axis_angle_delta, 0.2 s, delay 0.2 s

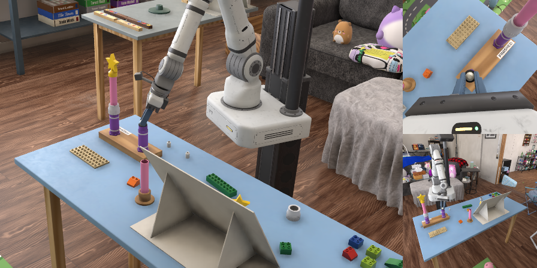R 492 54 146, 38 -17 -91, -41 -91 0, 19. Camera 1112 1711 1035, -40 -79 -47, -90 44 5

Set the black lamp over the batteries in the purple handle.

position: -0.1 -0.1 0.0; rotation: 0.15 0.97 0.20 0.1; gripper: 3.4
